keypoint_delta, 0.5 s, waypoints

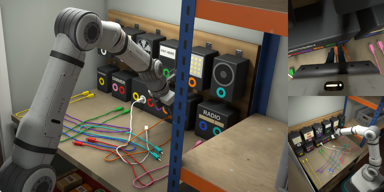R 129 607 1241, 40 87 28, 58 0 -81, 11. Camera 667, 2 40 92, 100 -4 0

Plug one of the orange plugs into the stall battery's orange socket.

R463479512491502500482502522
